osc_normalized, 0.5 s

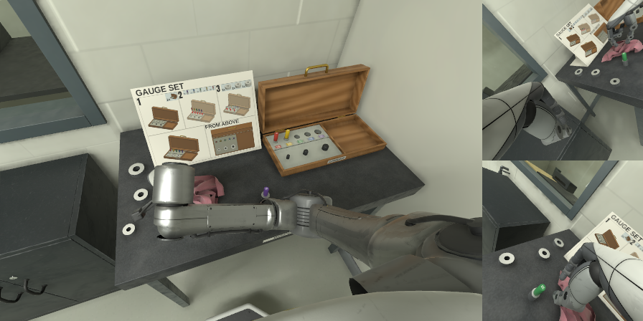R 502 79 112, 4 1 -100, 95 32 4, 12, tips 15 31 134, 16 71 136, 7 47 80, -11 44 71. L 449 471 189, 3 -2 -100, -91 42 -3, 0, tips 17 -39 135, 17 -61 136, 7 -47 80, -11 -44 71. Base. Head -18 50. Camera 127 -20 670, 61 -20 -77, -31 -95 0

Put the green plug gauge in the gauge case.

[-0.044, 0.096, -0.077, -0.014, -0.001, 0.024, 0.77, 0.000, 0.000, 0.000, 0.000, 0.000, 0.000, 0.000, 0.000, 0.000, 0.000, 0.000, 0.000, 0.000, 0.000, 0.000, 0.000, 0.000, 0.000, 1.00, 0.000, 0.000, 0.000, 0.000, 0.000, 0.000, 0.000, 0.000, 0.000, 0.000, 0.000, 0.000, 0.000, 0.000, 0.000, 0.000, 0.000]
